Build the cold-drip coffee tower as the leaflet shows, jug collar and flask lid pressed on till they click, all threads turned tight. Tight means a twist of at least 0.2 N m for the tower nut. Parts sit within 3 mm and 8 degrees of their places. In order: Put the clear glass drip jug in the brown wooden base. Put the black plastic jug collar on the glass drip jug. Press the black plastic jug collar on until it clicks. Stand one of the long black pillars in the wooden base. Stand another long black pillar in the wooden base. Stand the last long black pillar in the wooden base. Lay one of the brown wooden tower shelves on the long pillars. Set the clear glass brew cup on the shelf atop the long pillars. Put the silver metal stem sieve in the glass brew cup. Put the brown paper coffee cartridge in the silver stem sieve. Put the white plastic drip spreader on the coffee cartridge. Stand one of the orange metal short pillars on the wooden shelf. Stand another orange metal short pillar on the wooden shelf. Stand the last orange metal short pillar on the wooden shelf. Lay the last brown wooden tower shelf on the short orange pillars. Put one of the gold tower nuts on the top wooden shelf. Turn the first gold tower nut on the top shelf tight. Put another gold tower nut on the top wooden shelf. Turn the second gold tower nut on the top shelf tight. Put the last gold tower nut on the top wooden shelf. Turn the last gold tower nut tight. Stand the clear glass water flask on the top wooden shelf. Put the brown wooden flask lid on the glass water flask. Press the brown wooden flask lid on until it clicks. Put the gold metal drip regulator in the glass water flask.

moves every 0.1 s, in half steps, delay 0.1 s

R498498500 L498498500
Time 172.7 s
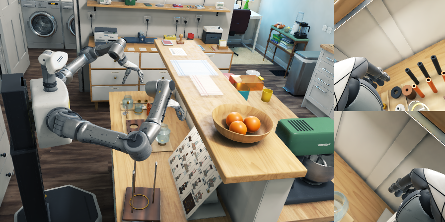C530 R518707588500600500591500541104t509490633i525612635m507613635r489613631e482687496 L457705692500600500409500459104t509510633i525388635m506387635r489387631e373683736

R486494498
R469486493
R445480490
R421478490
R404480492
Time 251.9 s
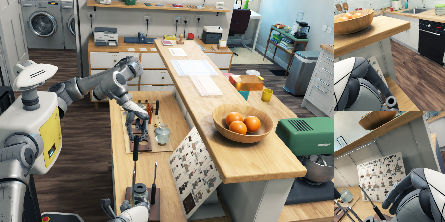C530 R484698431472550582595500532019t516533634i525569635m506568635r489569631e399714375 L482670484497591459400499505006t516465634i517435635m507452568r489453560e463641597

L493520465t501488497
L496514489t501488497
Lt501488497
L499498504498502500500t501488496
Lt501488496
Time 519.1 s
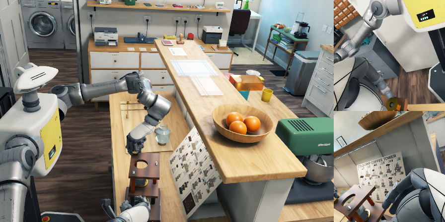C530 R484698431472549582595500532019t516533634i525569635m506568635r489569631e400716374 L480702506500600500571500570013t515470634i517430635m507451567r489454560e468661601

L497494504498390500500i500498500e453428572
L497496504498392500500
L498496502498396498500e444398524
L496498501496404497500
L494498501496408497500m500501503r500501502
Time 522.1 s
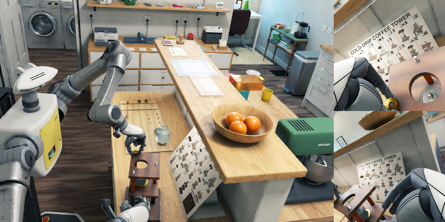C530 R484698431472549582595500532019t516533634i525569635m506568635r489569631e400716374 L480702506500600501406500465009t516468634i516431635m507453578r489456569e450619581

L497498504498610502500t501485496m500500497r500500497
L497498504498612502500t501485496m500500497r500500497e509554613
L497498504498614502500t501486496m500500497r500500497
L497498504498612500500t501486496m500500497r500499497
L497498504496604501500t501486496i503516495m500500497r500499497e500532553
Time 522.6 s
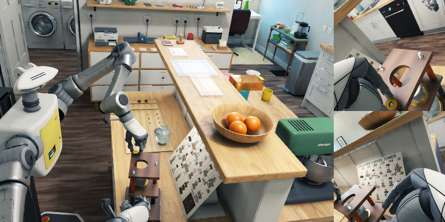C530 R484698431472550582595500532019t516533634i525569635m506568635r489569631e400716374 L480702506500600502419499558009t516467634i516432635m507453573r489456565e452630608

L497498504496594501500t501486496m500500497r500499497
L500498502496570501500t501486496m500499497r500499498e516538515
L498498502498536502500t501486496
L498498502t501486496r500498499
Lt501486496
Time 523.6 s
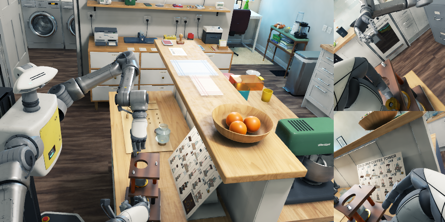C530 R484698431472550582595500532019t516533634i525569635m506568635r489569631e400716374 L480702506500600500494500600009t516467634i517432635m507452569r489454561e458646616

L498498500498594502500t505458478i508543476r500499499
L496496499498556502500t505459479i509544476
Lt505459479
L496496499502504500500t505459479
Lt505459479
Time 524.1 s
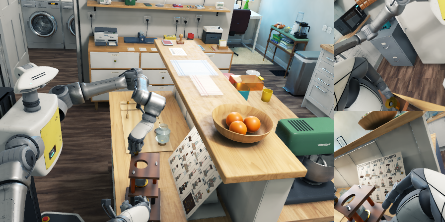C530 R484698431472550582595500532019t516533634i525569635m506568635r489569631e400716374 L480702507500600499553501585008t516466634i516432635m507451568r489453560e466661608

Lt505459479
L498498500500516500500t505458479
L498498500500552500500t505459479
L498496500500570500500t505459479e521522430
L496498497500548500500t505459479
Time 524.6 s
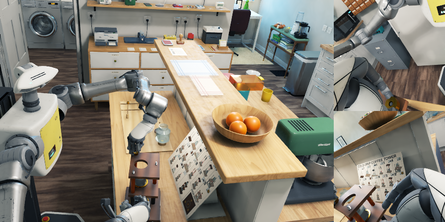C530 R484698431472550582595500532019t516533634i525569635m506568635r489569631e400716374 L480702507500600499566501575008t516465634i516432635m507451568r489453560e468664603

Lt505459479
L496496499t505459479
Lt505459479
L496498499502508498500t505459479
L496496499500526498500t505459479
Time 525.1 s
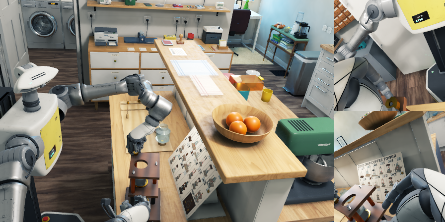C530 R484698431472550582595500532019t516533634i525569635m506568635r489569631e400716374 L481702507499600499580501560008t516466634i516432635m507451568r489453560e470665598

L496496499500536500500t505459479
L496498499500524500500t505459479
Lt504459479
L496496499t504459479
Lt504459479
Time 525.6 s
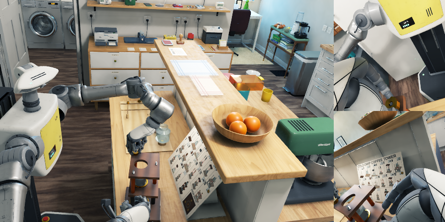C530 R484698431472550582595500532019t516533634i525569635m506568635r489569631e400716374 L481702507499600499589501546008t516466634i516431635m507451568r489453560e471666593

Lt502473490i505529489
L496496499t500495499i501505499
L496494499t500501500i499500500
Li498499500
Lt500499499i499499499
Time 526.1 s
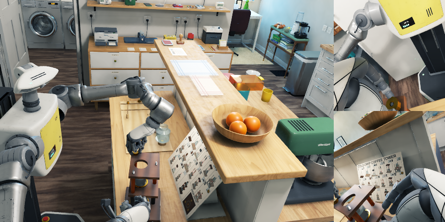C530 R484698431472550582595500532019t516533634i525569635m506568635r489569631e400716374 L480702506499600499589501545011t515468634i517431636m507451568r489453560e471666592

Lt500499499i500499499
L498496502t500502499i500496499
L498494502t499505499i499495500m500499503r500502504
L497488504t499505500m500502507r500503507
L497474504t500502501i500499501m500501506r500502508
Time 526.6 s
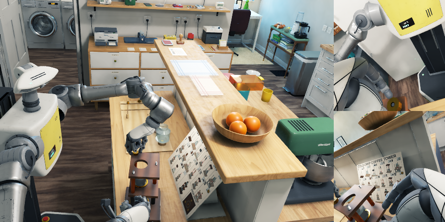C530 R484698431472550582595500532019t516533634i525569635m506568635r489569631e400716374 L480701506500600500589500545016t515471633i516427635m507451568r489454561e471666592

L497464508500498500500i500501500m500502508r500501506
L497470520500494500500r500500504e494480513
L497482532500492500500m500500505
L498496538500490500500
L497504534500492500500r500500501
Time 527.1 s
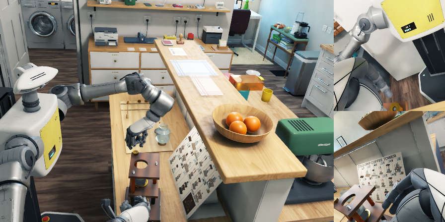C530 R484698431472549582595500532019t516533634i525569635m506568635r489569631e400716374 L480695509500600500588500548018t515473634i516425635m507453578r489456570e469662596

L497506520m500500501
hold
L498498502
hold
hold
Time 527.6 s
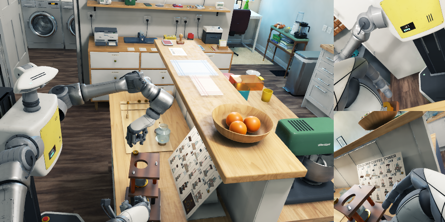C530 R484698431472550582595500532019t516533634i525569635m506568635r489569631e400716374 L480696514500600500586500551018t515473634i516425635m507453580r489456571e469662600

L498506526500494500500t500501500i500499500
L498512550500486500500t500502500i500498500
L498518579500480500500e477510582
L497524599500474500500e467510600
L498526607500470500500e455514610
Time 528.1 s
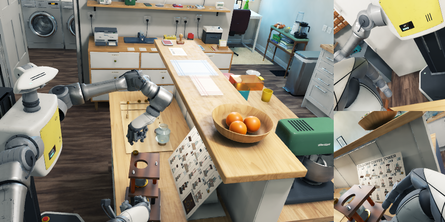C530 R484698431472549582595500532019t516533634i525569635m506568635r489569631e400716374 L480699523500600500581500558020t514475634i516424635m507453580r489456571e466664611

L498528609498470500500e447514607
L498528609500468502500
L498528609500466502500
L498528609500464500500
L497528611500462500500e418502587
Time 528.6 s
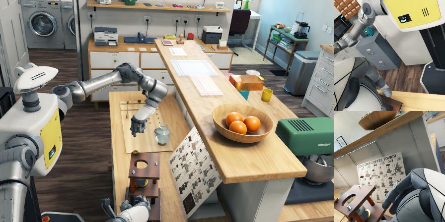C530 R484698431472550582595500532019t516533634i525569635m506568635r489569631e400716374 L480706551500600499561501579021t514475634i516423635m507453580r489456571e450667640

L498526609500458500500
L498526609502456500500
L497528611502454500500
L497528611500452500500
L498528609500450500500e404486546
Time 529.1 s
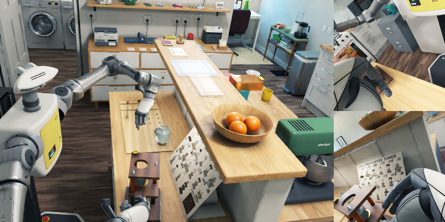C530 R484698431472550582595500532019t516533634i525569635m506568635r489569631e400716374 L480714580500600500526500597021t514475634i516423635m507453580r489456571e425667661

L500528609500448500500e405478536
L498528609500446500500
L498528609502444500500
L498528607502444500500
L498528607502442498500
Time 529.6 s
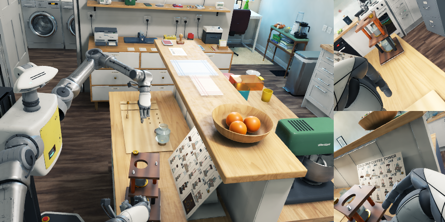C530 R484698431472550582595500532019t516533634i525569635m506568635r489569631e400716374 L480722609499600499477501597021t514475634i516423635m507453580r489456571e399662671

L498528609502440498500
L498528609500442498500
L498528607500442498500
L500528607502442498500
L498528607502442500500
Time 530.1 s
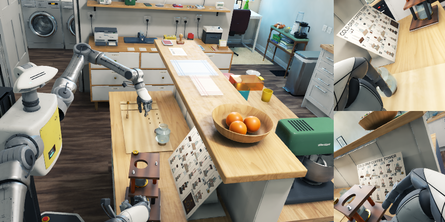C530 R484698431472550582595500532019t516533634i525569635m506568635r489569631e400716374 L480730637500600499431501572021t514475634i516423635m507453580r489456571e381656672

L498528607502444500500
L498530607502444498500
L500530609502446498500
L500528609500448498500
L500528607502452498500
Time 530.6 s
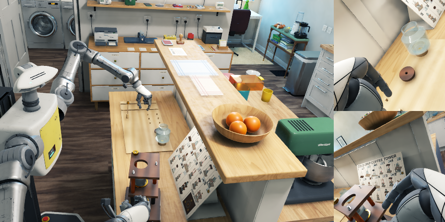C530 R484698431472550582595500532019t516533634i525569635m506568635r489569631e400716374 L479738666500600499404500528021t514475634i516423635m507453580r489456571e375653671

L500530607502454500500
L500530607502456500500
L500528607502458498500
L500530607502460498500
L500530609502462500500
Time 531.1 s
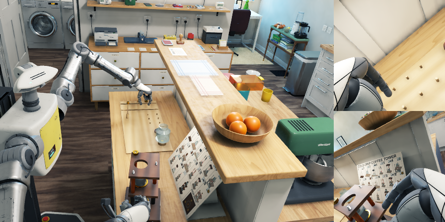C530 R484698431472550582595500532019t516533634i525569635m506568635r489569631e400716374 L479745695500600499401500487021t514475634i516423635m507453580r489456571e377656672

L500530607502464500500
L500530607502466500500
L502528608502468498500
L502528606502470498500e550546504
L501526597502472500500
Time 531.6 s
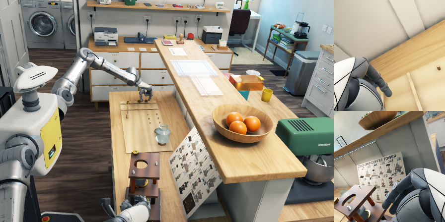C530 R484698431472550582595500532019t516533634i525569635m506568635r489569631e400716374 L479753723500600499410500457021t514475634i516423635m507453580r489456571e385666675

L503518575504478501500
L500516553504484501500
L500508526
hold
hold
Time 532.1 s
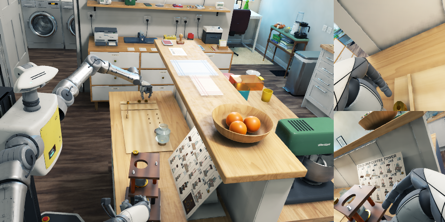C530 R484698432472550582595500532019t516533634i525569635m506568635r489569631e400716374 L479758741500600500419500442021t514475634i516423635m507453580r489456571e394675675

hold
hold
hold
L501498496
L501496494
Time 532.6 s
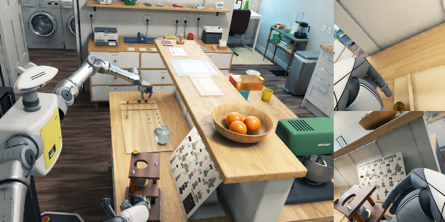C530 R484698432472550582595500532019t516533634i525569635m506568635r489569631e400716374 L479758741500600500419500442021t514475634i516423635m507453580r489456571e394675675

hold
hold
hold
L496510499t500499500
L496522499t501492499i501507499m500500499r500500499
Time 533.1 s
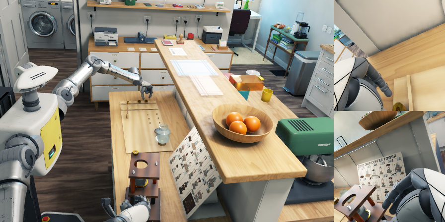C530 R484698432472550582595500532019t516533634i525569635m506568635r489569631e400716374 L479758741500600500419500442021t514475634i516423635m507453580r489456571e394675675

L498524498t500498500i500501500m500500501r500501500
L498520500t500494499i500505499m500499500
L496512499t499503500i499498500m500500501r500500501
L496506499
L498500498i500498501
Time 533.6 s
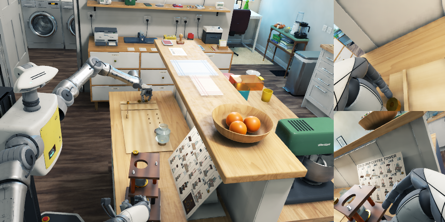C530 R484698432472550582595500532019t516533634i525569635m506568635r489569631e400716374 L479764741500600500419500442015t515471634i516427635m507453580r489457571e395678675

hold
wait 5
L496496499
hold
hold
hold
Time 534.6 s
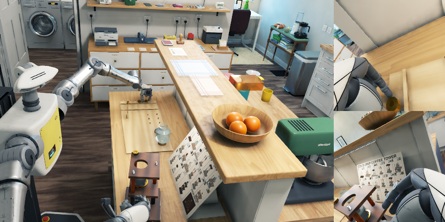C530 R484698432472550582595500532019t516533634i525569635m506568635r489569631e400716374 L479764741500600500419500442018t515474634i517425636m507453580r489456572e395678675

L498500498t501497501i500504500
Lt501495501i500506500
L498500500t501495500
Lt501494500i500506500
Lt501494500i500506500
Lt500496499i500505499r500500499
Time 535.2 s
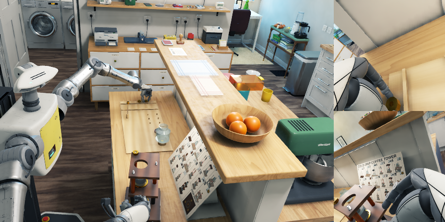C530 R484698432472550582595500532019t516533634i525569635m506568635r489569631e400716374 L479764741500600500419500442011t515469635i517430636m507453580r489456572e396678675

Lt501491497i501510497m500500497r500500497
L500496498t501485495i502515495
L503478494t501485495m500500496r500500497
L506458487500502500500t501483495i502515495m500500497r500500497
L512446463500504500500t501484496m500500497r500500497
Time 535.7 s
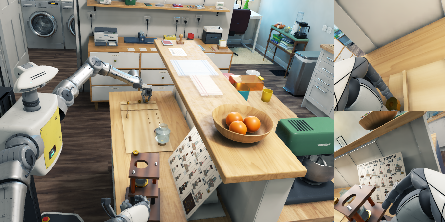C530 R484698432472550582595500532019t516533634i525569635m506568635r489569631e400716374 L479762740500600500419500442009t516468634i516432636m507453577r489456568e395677675

L520442436498506500500t501484496m500500497r500500497
L525442415498506500500t501484496m500500497r500500497
L523446404500508500500t501484495m500500497r500499497
L520452398500508500500t501484495m500500497r500499497
L518454396498508500500t501484495m500500497r500499497
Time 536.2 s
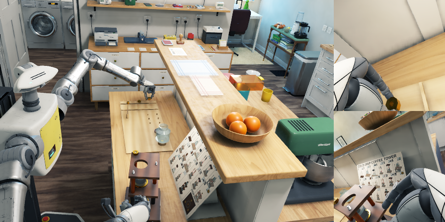C530 R484698432472550582595500532019t516533634i525569635m506568635r489569631e400716374 L485748721500600501415501447009t516468634i516432636m507453572r489456563e388667674

L516456393498508500500t501485496m500500497r500499498
L514458393498510500500t501485496i503516495m500499497
L512462393498510500500t501485496r500498499
L510462392498510500500t501485496
L511464390498512502500t501484496
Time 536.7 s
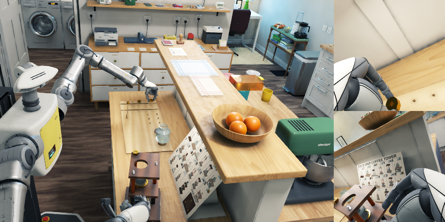C530 R484698431472550582595500532019t516533634i525569635m506568635r489569631e400716374 L490737693501600501412501453010t516468634i517432636m507452568r489454561e382660673

L511462390498512502500t501484496
L509464390498512502500t501484496
L504466391498512500500t501485496
L504466391498514500500t501485495
L504466391498514502500t501485495
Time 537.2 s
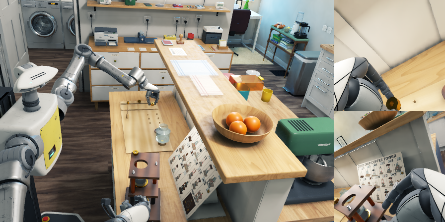C530 R484698431472550582595500532019t516533634i525569635m506568635r489569631e400716374 L492728665501600501407501463010t516468635i517432636m507452568r489453560e382658673

L504468391498514502500t501485495
L505468389498514502500t501485496
L505468389500514500500t501485496e545510497
L502470391500516500500t501485496
L500468391498516500500t501484496
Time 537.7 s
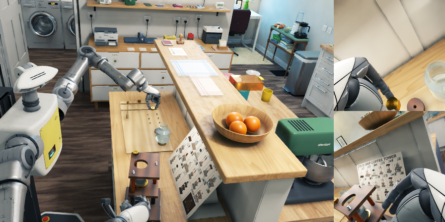C530 R484698431472550582595500532019t516533634i525569635m506568635r489569631e400716374 L494720636501600501403501475010t516468634i517432636m507452568r489453560e389660673

L498472392498514502500t501484496
L500470391500514502500t501484496
L500472391500516500500t501485496
L498472391498516500500t501485496
L496472392498516500500t501485496e579510472
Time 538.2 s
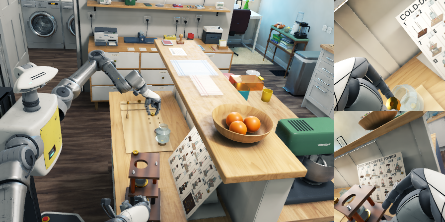C530 R484698431472550582595500532019t516533634i525569635m506568635r489569631e400716374 L495713607500600500401500488010t516468635i517432636m507452568r489453560e405664670

L496472390500516500500t501484496e587504463
L496474390500516502500t501484496e590502455
L494474390500514502500t501484495e591502449
L494472392500514500500t501485495e587500444
L492474392498514500500t501485495e582494438
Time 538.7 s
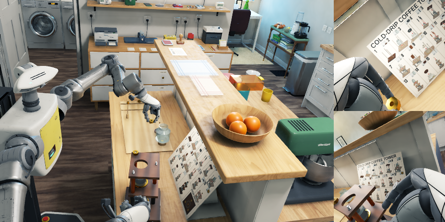C530 R484698431472550582595500532019t516533634i525569635m506568635r489569631e400716374 L494706577500600500400500502009t516467635i517432636m507452568r489453560e427665660

L492474392498514500500t501485496
L492474392500514500500t501485496
L492476392498512500500t501485496
L490478391498512500500t501484496
L488478391498512500500t501484496
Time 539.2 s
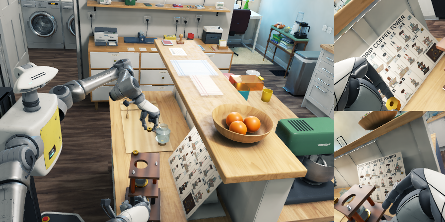C530 R484698431472550582595500532019t516533634i525569635m506568635r489569631e400716374 L493700548500600500401500514010t516468634i517432636m507452568r489453560e448663641

L486478391500512500500t501484496
L486480393500510498500t501485496
L486482393498510498500t501485496e541480403
L484482392498510500500t501485496
L482482392498508500500t501484495
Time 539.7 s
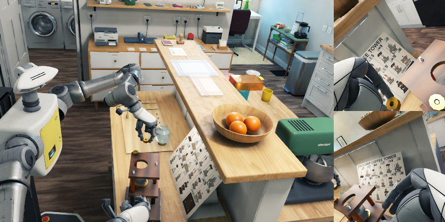C530 R484698431472550582595500532019t516533634i525569635m506568635r489569631e400716374 L490695518500600500403500523010t516468635i517432636m507452568r489453560e463658616

L480486392498508500500t501484495
L480488394498508500500t501485496
L478492393498508498500t501485496
L473498397498508498500t501485496
L472504407498508500500t501485496
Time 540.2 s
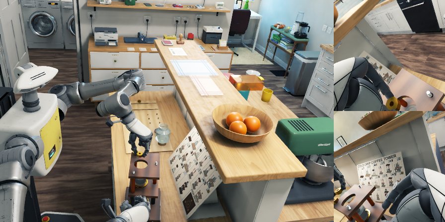C530 R484698431472550582595500532019t516533634i525569635m506568635r489569631e400716374 L485692489500600501405499530010t516468635i517432636m507452568r489453560e468654589

L476514434t501485496e500502435
L482518461496504497500t501485496
L490512486t501484496
L494504499t501484496
Lt501484496
